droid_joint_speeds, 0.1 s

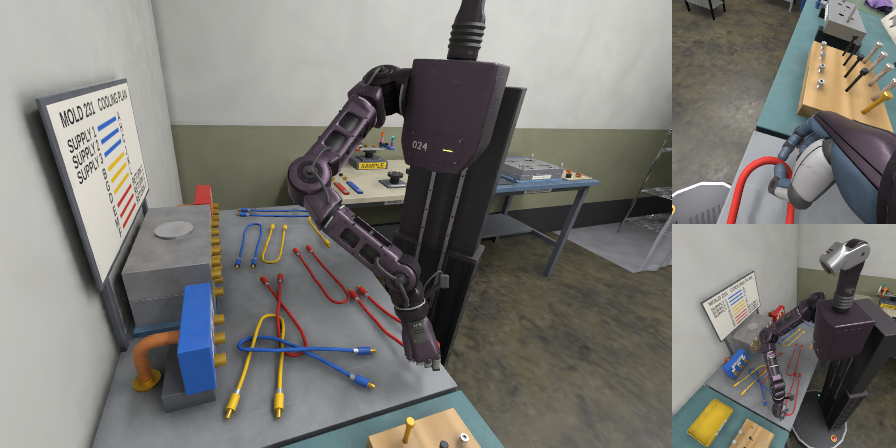R joints 58 8 -117 90 42 -38 73, 301 135 44, -43 7 -90, 70 66 -29, 2, tips 14 26 91, 16 43 93, 6 38 52, -9 36 47, -18 35 43. Torso joints 841. Base. Camera 818 218 572, -75 -49 -44, -57 82 7

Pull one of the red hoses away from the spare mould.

[-0.23, -0.07, 0.05, -0.34, -0.27, 0.29, -0.07, 1.00, 0.000, 0.000, 0.000, 0.000, 0.000, 0.000, 0.000, 0.000, 0.000, 0.000, 0.000, 0.000, 0.000, 0.000, 0.000, 0.000, 0.000, 0.000, 0.00]
